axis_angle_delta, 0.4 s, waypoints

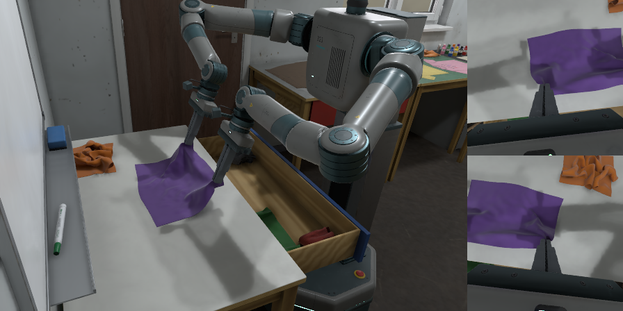R 574 -151 869, 36 0 -93, 0 -100 0, 2. L 573 108 867, 36 0 -93, 0 -100 0, 2. Base. Camera 957 942 1469, -40 -77 -49, -90 44 5

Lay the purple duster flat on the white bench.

right position: -3.8 0.0 -5.3; rotation: 0.02 -1.00 0.00 7.6; gripper: 0.2
left position: -3.7 0.0 -5.2; rotation: -0.02 -1.00 -0.01 7.4; gripper: 0.2
base: 0.0 0.0 0.0
